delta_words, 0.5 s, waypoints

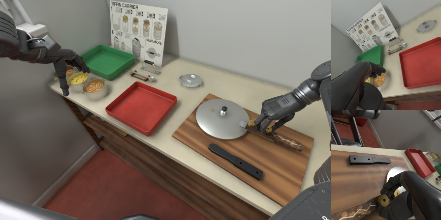R 327 495 335, 0 100 0, -100 0 -10, 23, tips 15 27 124, 24 65 125, 6 65 125, -10 42 56, -22 42 51. L -309 316 429, 0 100 0, -22 0 -97, 96, tips 15 12 123, 21 -106 124, 4 -106 125, -13 -107 122, -28 -104 102. Base. Camera 1368, -5 75 67, 100 7 0

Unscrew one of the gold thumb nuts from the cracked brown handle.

R right 1 up 5 near 1 cw 53 open 12t500495500i500506500m500507500r500499506l501497505 L right 0 tipaway 0 B500500500
